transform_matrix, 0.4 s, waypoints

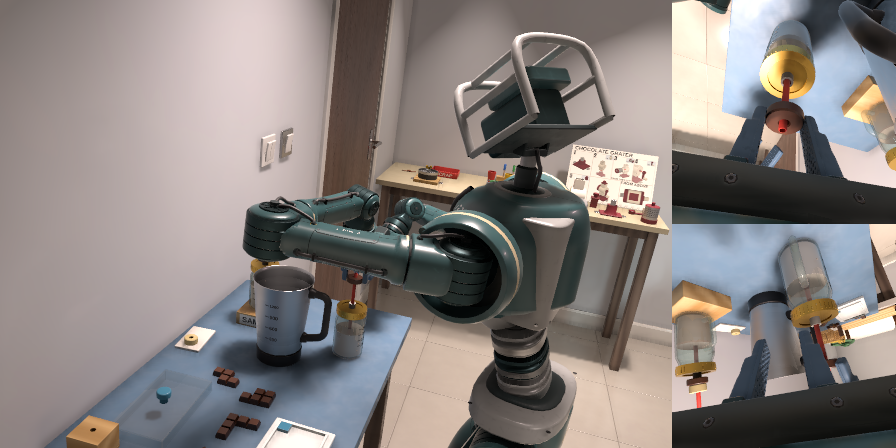R 388 -109 172, 13 76 -63, -98 19 2, 32. L 362 -13 201, 13 -31 -94, 93 37 1, 36. Base. Camera -213 1077 745, 48 -82 -33, -84 -53 10
right matrix: -0.137 -0.981 0.134 0.388 -0.620 0.191 0.761 -0.109 -0.772 0.021 -0.635 0.172; gripper: 0.032
left matrix: -0.346 0.929 0.131 0.362 0.877 0.369 -0.306 -0.013 -0.333 0.009 -0.943 0.201; gripper: 0.036
base: 0.000 0.000 0.000

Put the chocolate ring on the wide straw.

left matrix: -0.345 0.929 0.131 0.361 0.877 0.369 -0.307 -0.013 -0.334 0.009 -0.943 0.158; gripper: 0.034
